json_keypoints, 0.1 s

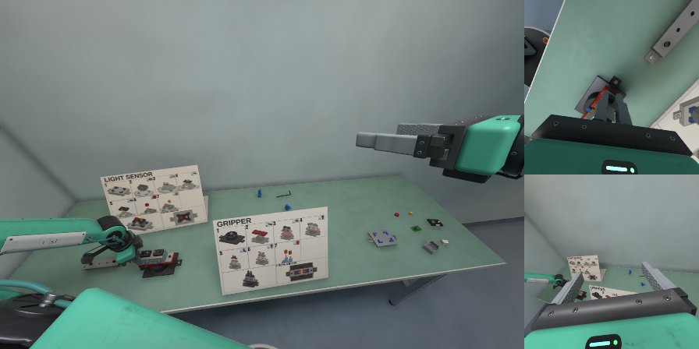R 436 -102 1507, 64 70 -32, 71 -69 -11, 110. L 314 577 936, 1 0 -100, 67 74 1, 13. Base. Head 15 40. Camera 136 24 1636, 74 20 -64, 26 -96 0
{"right": {"points": [360.0, -186.4, 1544.7, 389.9, -57.0, 1513.7, 482.6, -147.0, 1499.7]}, "left": {"points": [312.8, 577.1, 1056.2, 325.1, 589.4, 936.3, 302.7, 564.6, 936.1]}, "base": [0.0, 0.0, 0.000], "head": [0.267, 0.690]}

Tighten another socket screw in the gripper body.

{"right": {"points": [360.1, -186.5, 1544.5, 390.0, -57.0, 1513.6, 482.8, -147.0, 1499.6]}, "left": {"points": [314.0, 578.4, 1056.0, 323.2, 583.8, 936.1, 306.6, 572.0, 936.0]}}
